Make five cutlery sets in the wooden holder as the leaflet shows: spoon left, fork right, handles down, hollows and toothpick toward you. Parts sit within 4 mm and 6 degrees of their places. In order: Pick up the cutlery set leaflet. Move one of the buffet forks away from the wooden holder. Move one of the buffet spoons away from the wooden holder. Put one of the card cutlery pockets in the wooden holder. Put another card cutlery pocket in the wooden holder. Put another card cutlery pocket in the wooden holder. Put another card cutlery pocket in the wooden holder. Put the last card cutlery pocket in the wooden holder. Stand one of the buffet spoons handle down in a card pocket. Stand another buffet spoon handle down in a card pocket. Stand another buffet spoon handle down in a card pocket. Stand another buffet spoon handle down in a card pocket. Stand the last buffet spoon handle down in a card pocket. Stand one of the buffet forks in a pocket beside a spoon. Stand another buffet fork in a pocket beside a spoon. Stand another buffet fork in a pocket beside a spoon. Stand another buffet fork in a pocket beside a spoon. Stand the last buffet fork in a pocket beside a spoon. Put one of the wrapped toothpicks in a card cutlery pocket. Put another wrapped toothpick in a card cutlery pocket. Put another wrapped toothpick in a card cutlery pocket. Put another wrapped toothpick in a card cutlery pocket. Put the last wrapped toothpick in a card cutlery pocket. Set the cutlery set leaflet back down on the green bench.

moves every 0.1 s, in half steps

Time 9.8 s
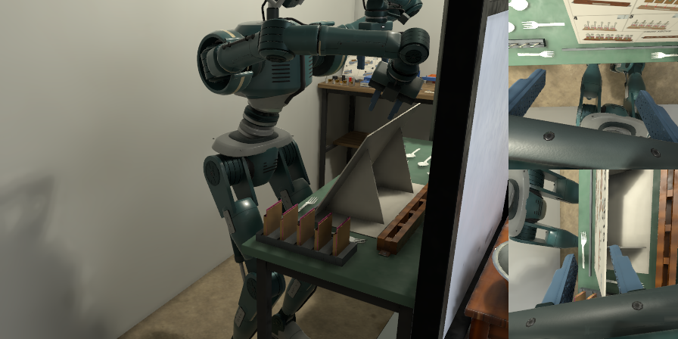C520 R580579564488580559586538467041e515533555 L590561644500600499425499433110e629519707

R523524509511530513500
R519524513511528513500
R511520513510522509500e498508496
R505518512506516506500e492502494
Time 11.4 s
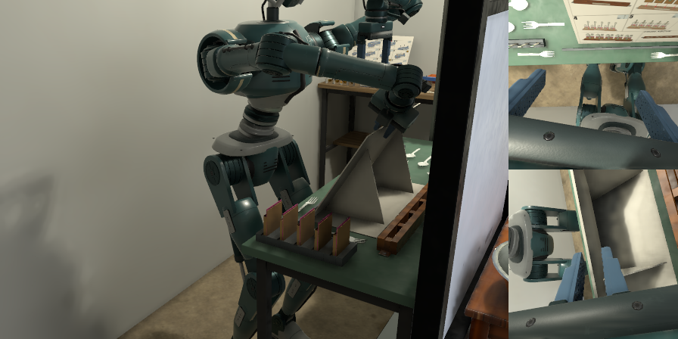C520 R584594575495573569572550452022e513540552 L590561644500600499425499433110e629519707

R499524522
hold
R500504504
hold
R500500500500500500478
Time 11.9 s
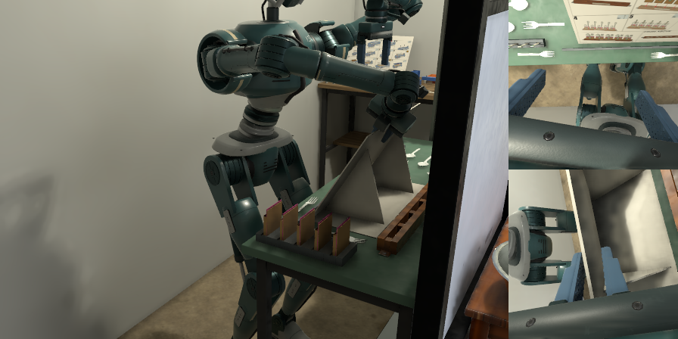C520 R583597578496573569572550451022e513541552 L590562644500600499425499433110e629519707

hold
hold
hold
R500502500
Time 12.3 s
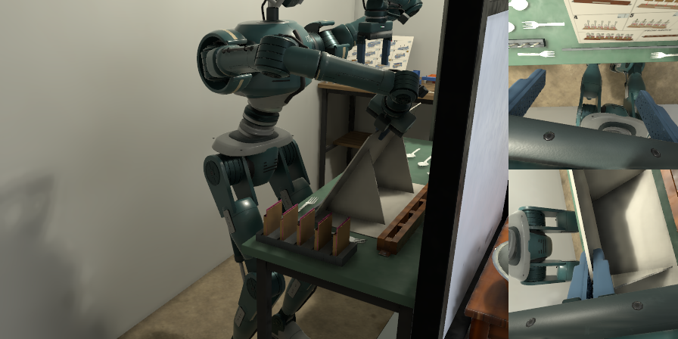C520 R583597578496573569572550452003e513541552 L590561644500600499425499433110e629519707

hold
hold
hold
R500478500
R500454500
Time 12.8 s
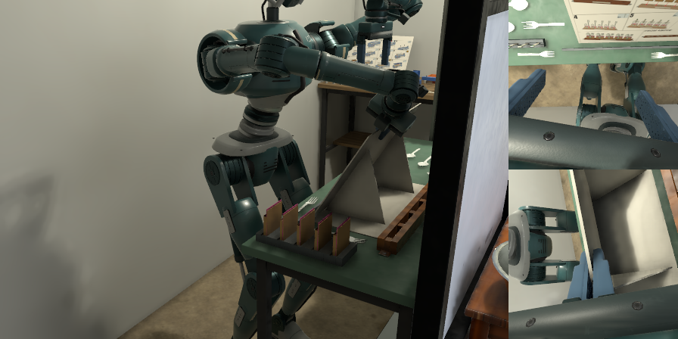C520 R583596578495573568572550451003e513540552 L590562644500600499425499433110e629519707

R500434500e494466506
R496430500502500496500e488460505
R484422495497500488500e464452496
R472416492491500481500
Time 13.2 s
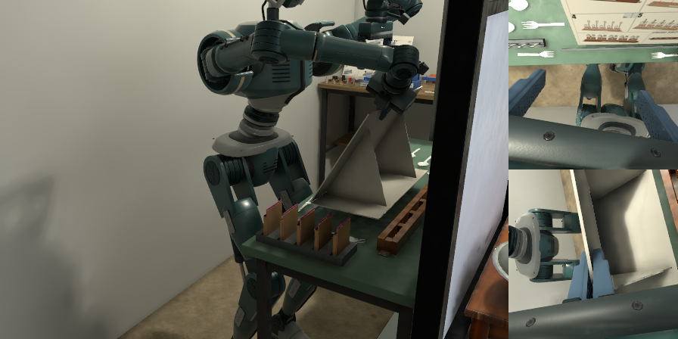C520 R582581578498574567573546450003e509531552 L590562644500600499425499433110e629519707

R459414488487502479500
R451420483489504479500
R437436478491510483500
R426456472495516490500e390476490
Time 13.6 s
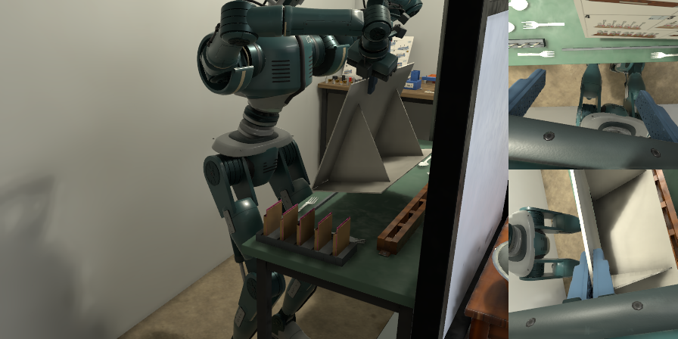C520 R571565574512580558576530443003e489521550 L590562644500600499425499433110e629519707

R416474467498522494500e384490493
R412488465502526498500e386506495
R410496463502526500500
R412496465502526500500
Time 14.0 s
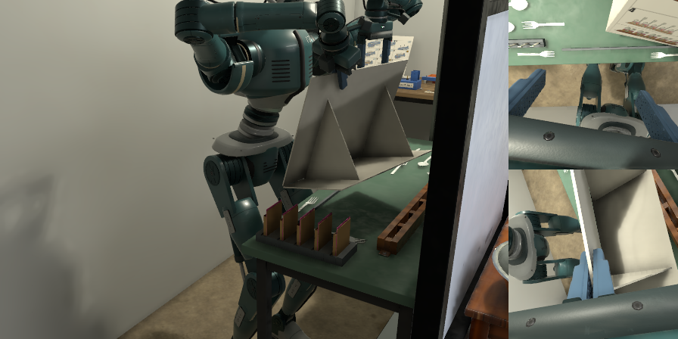C520 R552561566525581553565527429003e464521549 L590561644500600499425499433110e629519707

R412498465502528500500
R412498463502526500500
R410496463502526498500e402544524
R412496463502526498500
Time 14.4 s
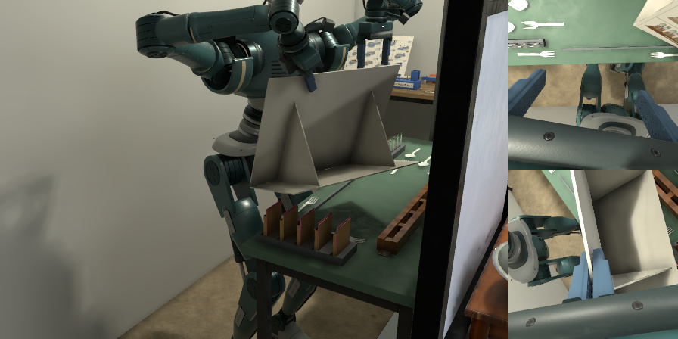C520 R533561558535581547548527417003e442530553 L590562644500600499425499433110e629519707

R412496463500526498500
R412496461500526500500
R410496461502528498500
R412496463502526498500
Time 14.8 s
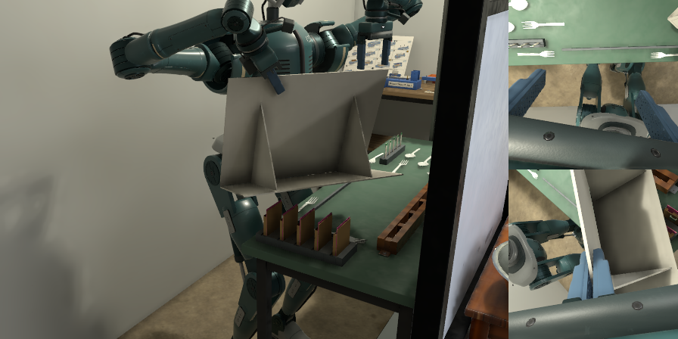C520 R513561550544581538530527408003e426544560 L590562644500600499425499433110e629519707

R410496461500526498500
R410496459500528498500
R410496459500528498500
R410496461500526498500
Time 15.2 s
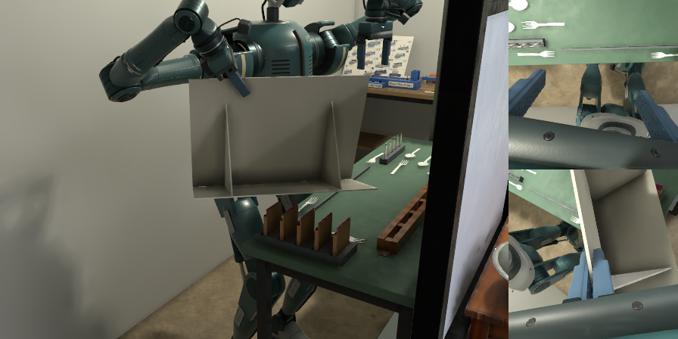C520 R493560542551581528510526404003e418558567 L590562644500600499425499433110e629519707

R408494459500526498500
R408494459500528498500
R408494459500528498500e480518529
R408494459500528498500e476502533 L500500500
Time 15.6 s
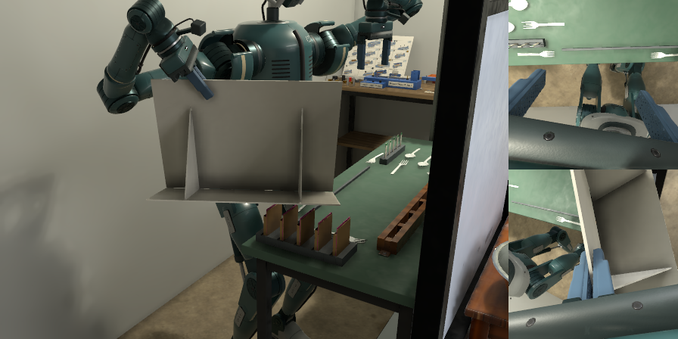C520 R473560534556581516490526404003e414565573 L590562644500600499425499433110e629519707

R408494459500528500500e476492533
R412494461500526500500e476482533
R428496468500520498500e480480527
R447496475500516498500e489490517
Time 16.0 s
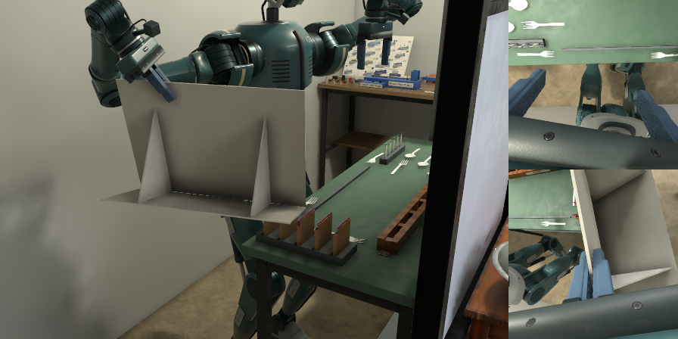C520 R455559526558581506472527408003e409563580 L590562644500600499425499433110e629519707

R473494486e496494508
R492496496
hold
R502498498498500498500
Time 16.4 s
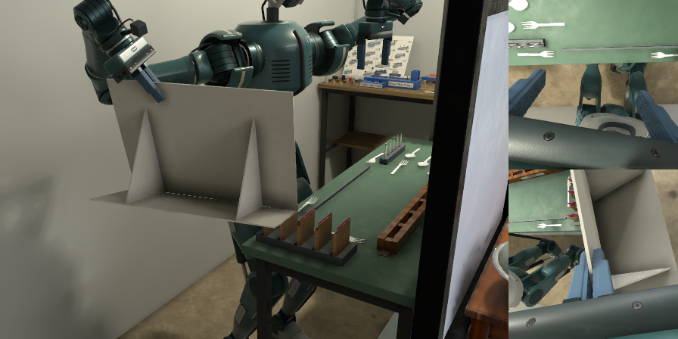C520 R451559524558581504469527409003e409562580 L590561644500600499425499433110e629519707

hold
R500498500
B500500499
B502495490
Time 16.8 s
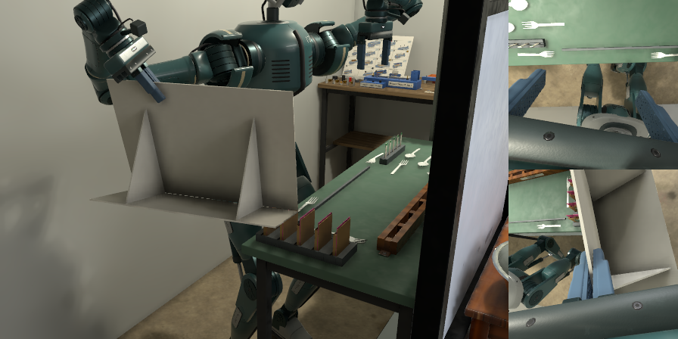C520 R451559524558581503469526409003e408562580 L590562644500600499425499434110e629519707

B505487473
B508479456
B510473445
B511471440
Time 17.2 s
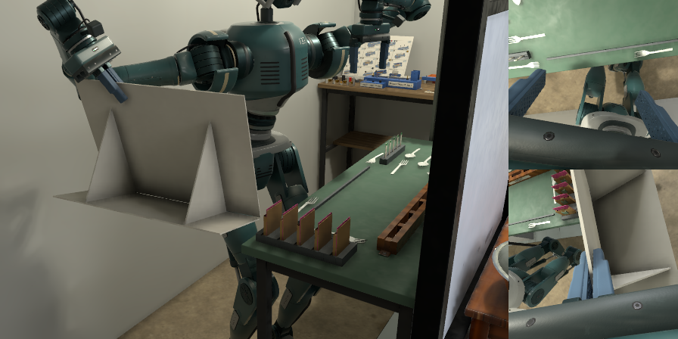C520 R427559525558581495456526414003e395562585 L581562624500600499417499444110e629519685

B511472443
B509477453
R502496502498500498500 B506485468
B503494486
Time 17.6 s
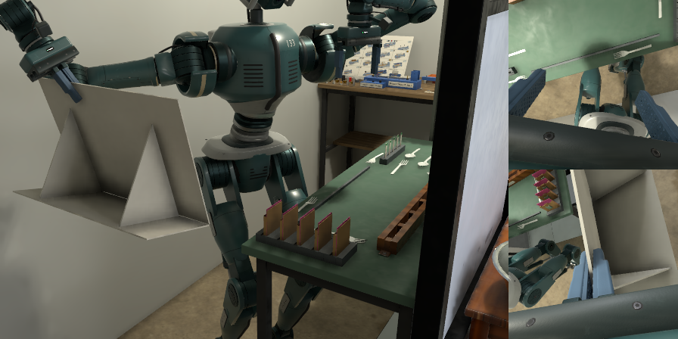C520 R405559528557581488446526420003e379562593 L571561606500600499410500455110e625519658

hold
hold
hold
hold
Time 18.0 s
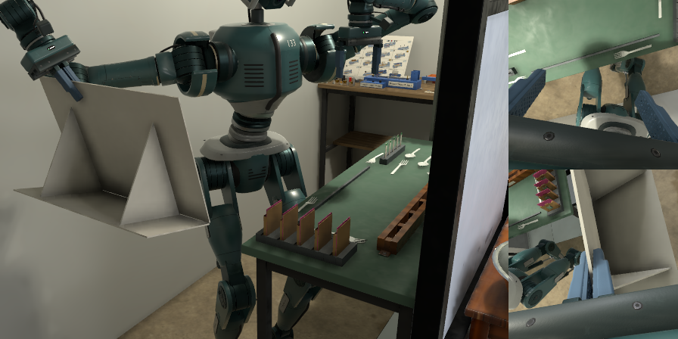C520 R406559528557581488446526420003e379562593 L571561607500600499411499455110e626519658

hold
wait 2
L498500500500500502500
L492502498500500504500
L484506495500502508500
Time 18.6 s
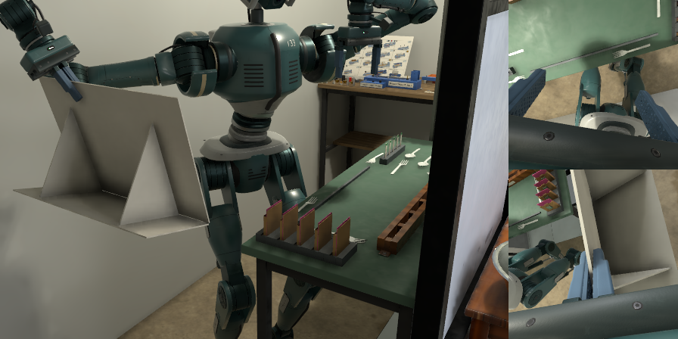C520 R406559528557581488446526420003e379562593 L571562607498600499411498455110e626519658

L476508495499504514500
L468510494499504518500e502506498
L461510490499502524500e502506496
L453508487496502528500e504508496
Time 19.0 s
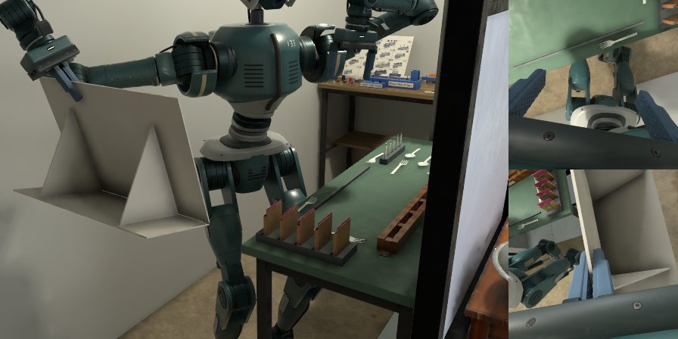C520 R406559528557581488446526420003e379562593 L564564605485599499411486458110e626521656

L447506485496502532500e506512494
L441504485496502538500e504514494
L435500482496500542500e504516492
L431494478495498544500e507518490
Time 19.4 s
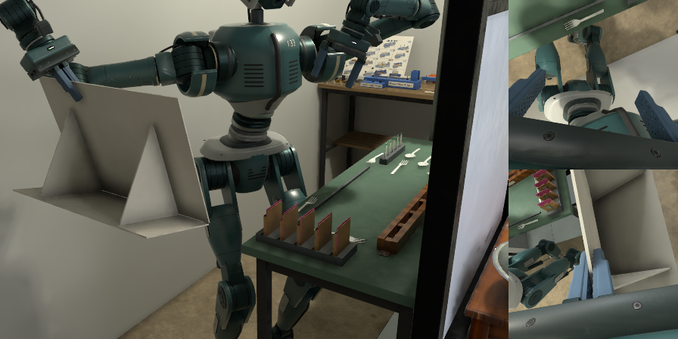C520 R406559528557581488446526420003e379562593 L551565602459591496417462459110e627523655

L429486474495496548500e507520488
L430478470493492550500e509522490
L434472464493488554500e508524492
L440466458493482556500e506526492
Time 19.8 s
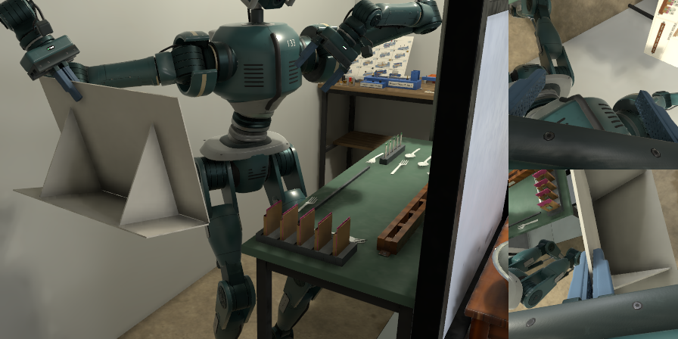C520 R406559528557581488446526420003e379562593 L536560595430571490439433458110e628528652

L451460451495478556500e508528492
L463458442495472554500e507528490
L476458434495466552500e506528492
L490460427497462552500e507532490
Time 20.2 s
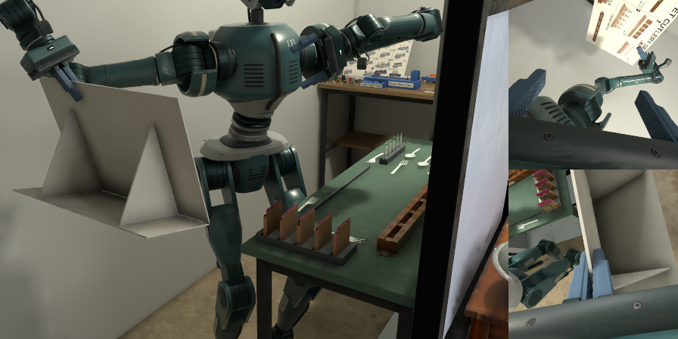C520 R406559528557581488446526420003e379562593 L527552583412538472479415452110e630533650

L509464420499456550500e506532492
L529474416501452546500e506532494
L545486414502448542500
L563500411504442536500
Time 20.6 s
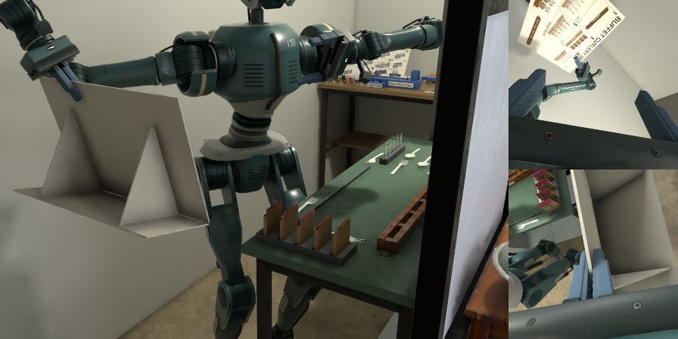C520 R406559528557581488446526420003e379562593 L532546565419508442525416453110e631540648

L586516407506436528500e504532494
L603536408509432517500e504536492
L619562415516430505500e501530490
L626584431522432497500e500528492
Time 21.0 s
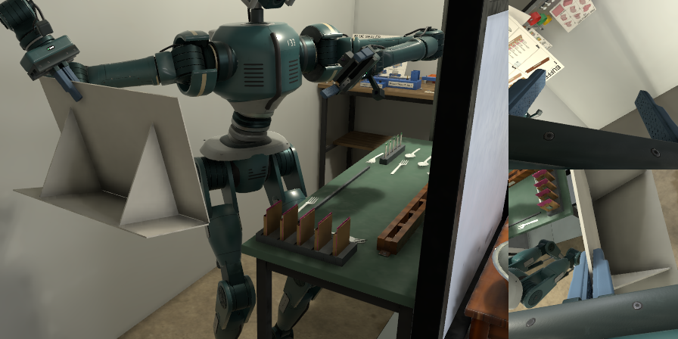C520 R406559528557581488446526420003e379562593 L554553545455504411557424468110e632547647

L627604453531434492500e502532494
L624618477539438486500e502532494
L614634499547444485500e499530486
L592642509557452491500e493534476
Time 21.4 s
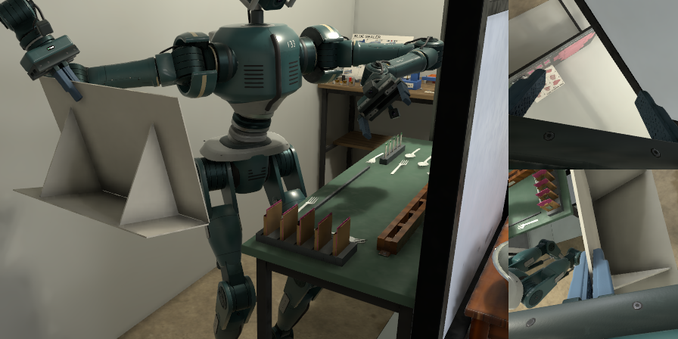C520 R406559528557581488446526420003e379562593 L580578539499532405563427475110e632554645

L559636513560462503500e488534463
L527622516557470511500e485532455
L505610520555476515500e483526453
L492596528551480515500e480530457
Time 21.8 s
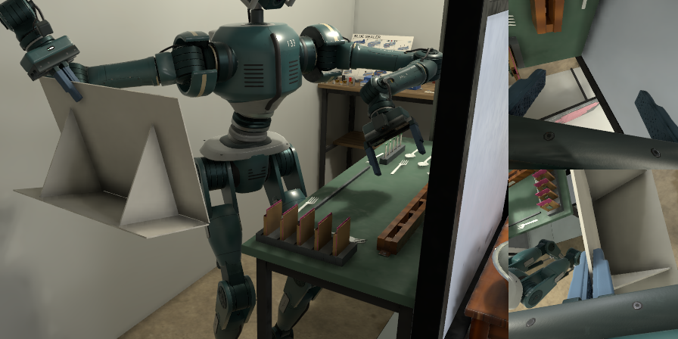C520 R406559528557581488446526420003e379562593 L588606542516569429575445463110e629561637

L484586533547484515500e482526463
L478576537545488515500e482526467
L474564539543492515500e482526471
L472550536537494514500e483526477
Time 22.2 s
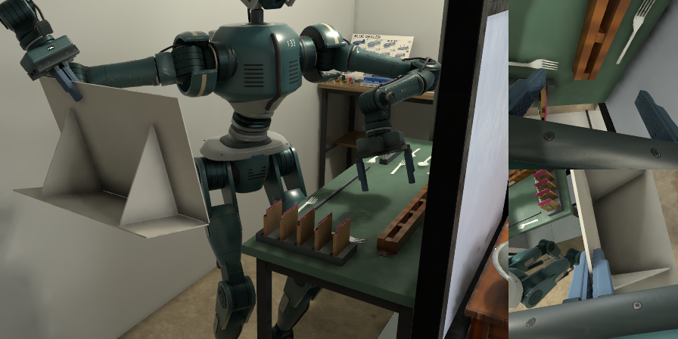C520 R406559528557581488446526420003e379562593 L583622550513590459583468455110e625567630

L474542535533496512500
L474534533529498510500
L476524527523498509500
L483518521518498507500
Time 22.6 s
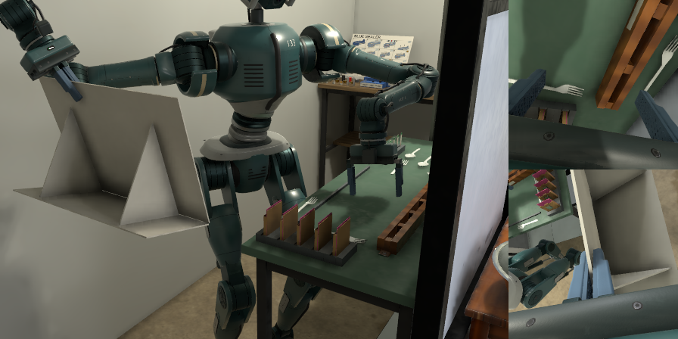C520 R406559528557581488446526420003e379562593 L578630557506598480586485452110e622570626

L487512515514500505500e492514494
L491506510508500502500
hold
hold
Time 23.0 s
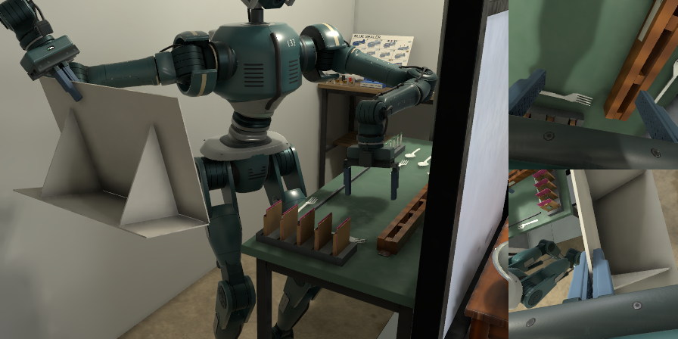C520 R406559528557581488446526420003e379562594 L576632559504599486587490452110e621572625

hold
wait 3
L502498500500492502500
L502494500500480504500
L504494498500472504500
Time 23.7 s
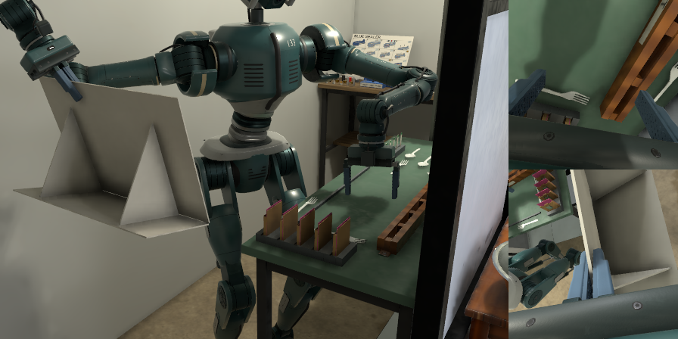C520 R406559528557581488446526420003e379562594 L576631559503599486591492460110e621572625

L504494496500466504500
L506496496498464504500
L508496496498464506500
L508496494500464506500
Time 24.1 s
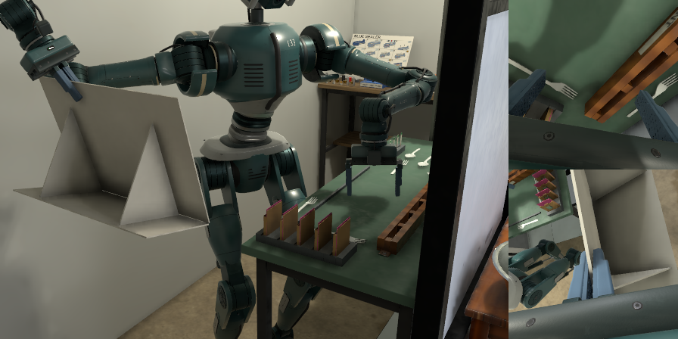C520 R406559528557581488446526420003e379562594 L578630558503599486599495486110e621573625

L510496495500462504500
L510498495500462504500
L512498493498462506500
L513500491498464506500
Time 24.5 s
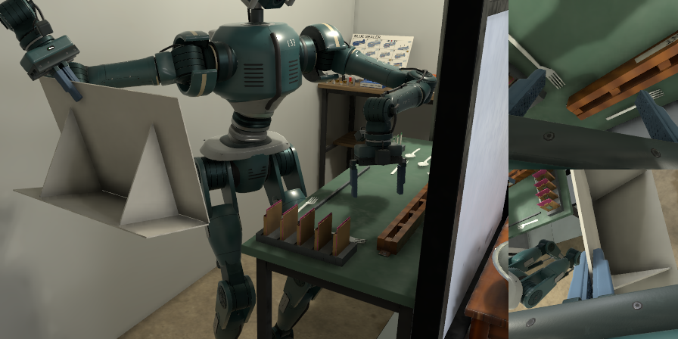C520 R406559528557581488446526420003e379562594 L580629556503599486599499515110e621574626

L515500491500464504500
L513500491500462504500
L515500491498462504500
L515502491498464504500
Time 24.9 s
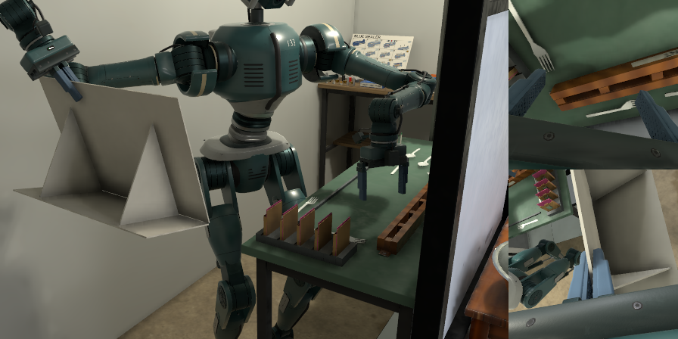C520 R406559528557581488446526420003e379562594 L583629554503599486591503542110e621575626

L517502491500464506500
L517502491500462506500
L519502489500462504460
L519504489498462504460
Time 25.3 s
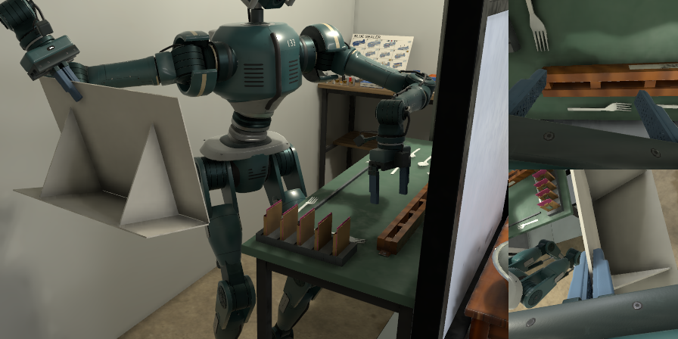C520 R406559528557581488446526420003e379562594 L587630552503599487575506566103e620576626

L517504489498464504460e500498498
L519504489500464504460
L519504487500464506461
L519504489498462506500
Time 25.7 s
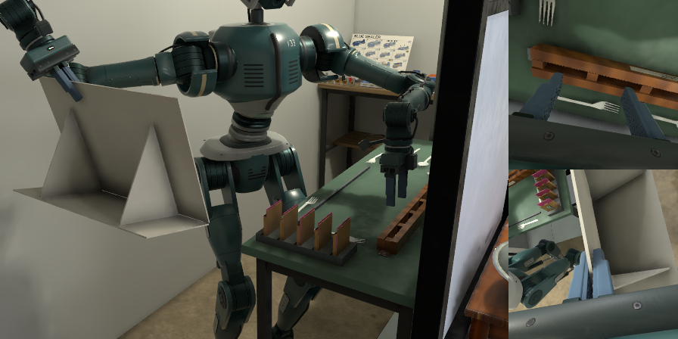C520 R406559528557581488446526420003e379562593 L591631549503599487554510584067e620577625

L519506489498462504500
L519506489500462504500
L517506487500464506500
L519506489498464504500
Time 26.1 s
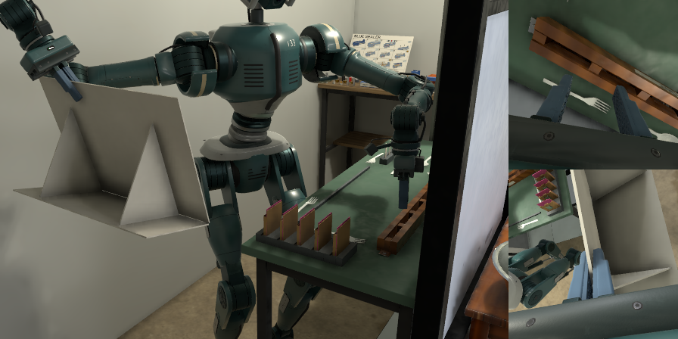C520 R406559528557581488446526420003e379562593 L595632547502599487528512595051e619578625

L519508489498462504500
L517508489498462504500
L517506489500464506500
L517506489500464506500
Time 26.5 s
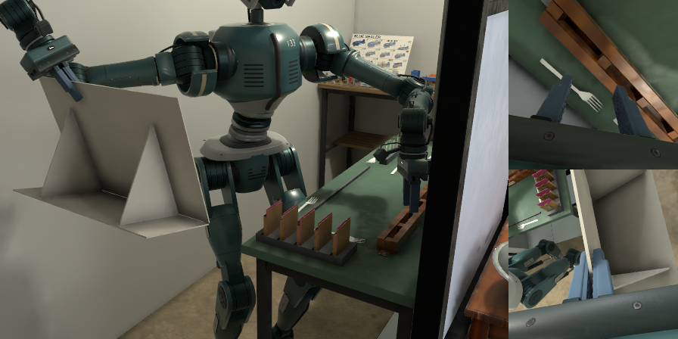C520 R406559528557581488446526420003e379562593 L599634544502599487499513599051e618580624

L517508491500462504500
L517508491498462504500
L517508489498462504500
L515508491500464504500
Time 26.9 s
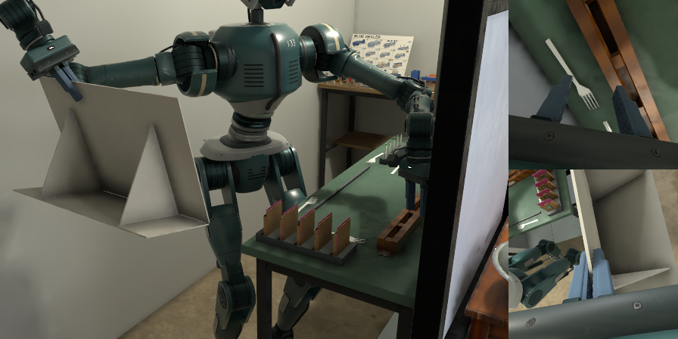C520 R406559528557581488446526420003e379562593 L602636542503599486471514595051e617581623

L513510491500464504500
L513510491498462506500
L512510493498462506500
L510508495500462504500e496500496
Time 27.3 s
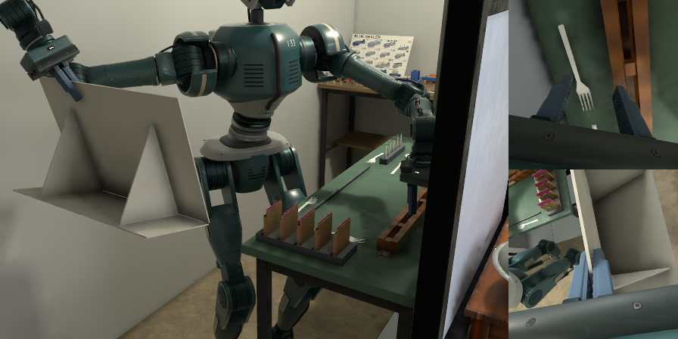C520 R406559528557581488446526420003e379562593 L605638540502599486445513582051e615583622

L508508492500464504500
L508508492498464504500
L508510494498462504500
L506510496500464504500
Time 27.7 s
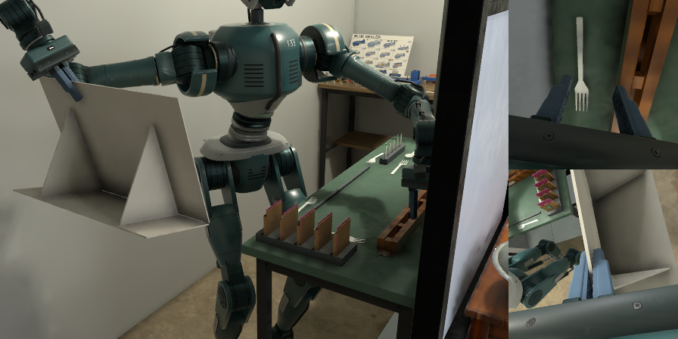C520 R406559528557581488446526420003e379562593 L607639539503599486424511564051e614584621

L504510496500468504500
L504510496500474504500
L502510498498480504500
L502506500
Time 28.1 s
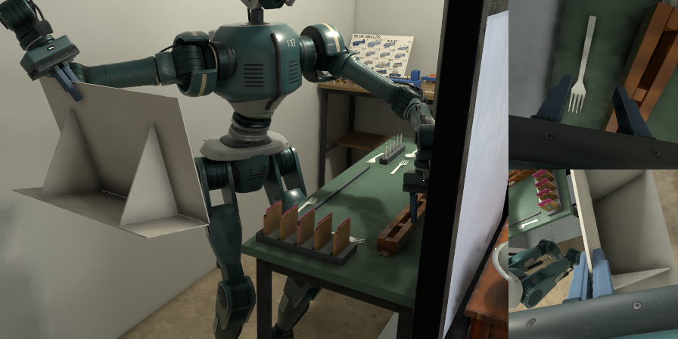C520 R406559528557581488446526420003e379562593 L607642538502599486413509549051e613585621

L502502500500496500500
hold
hold
L502514500500502500494
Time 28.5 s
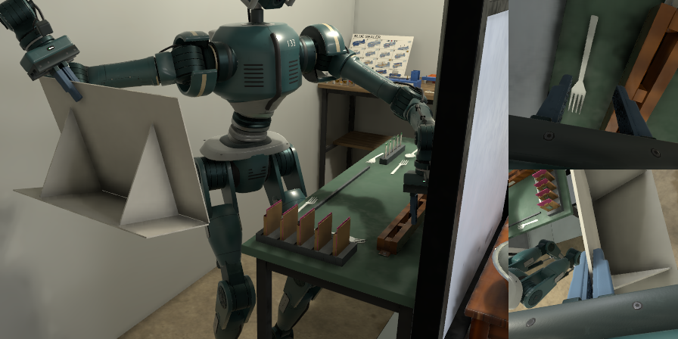C520 R406559528557581488446526420003e379562593 L607642538503599486413509548051e613585620

L504528498
L502536496
L502536496
L502532498
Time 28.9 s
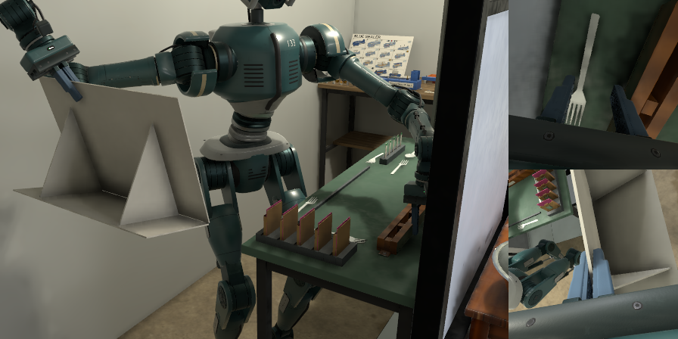C520 R406559528557581488446526420003e379562593 L608650538502599487413509549045e611588620

L502524498
L502512498
L500504500
L500500500
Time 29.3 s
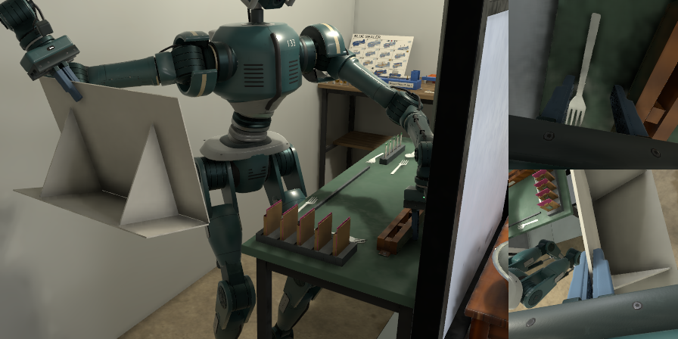C520 R406559528557581488446526420003e379562593 L608652537503599486413509549045e610589619

L500500500500500500470
hold
hold
hold
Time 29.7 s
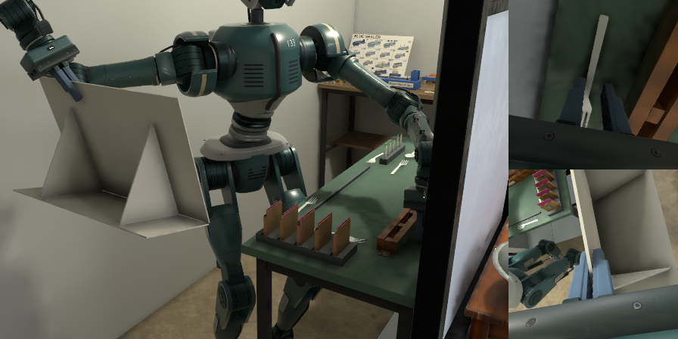C520 R406559528557581488446526420003e379562593 L608652537503599487413509549016e609589619

hold
hold
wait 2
L500502500500500500485
hold
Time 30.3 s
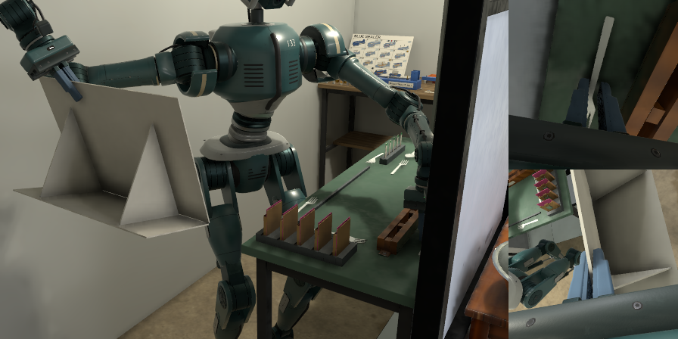C520 R406559528557581488446526420003e379562593 L608652537503599486413509549008e609589619

hold
hold
hold
hold
L500478502500502500500
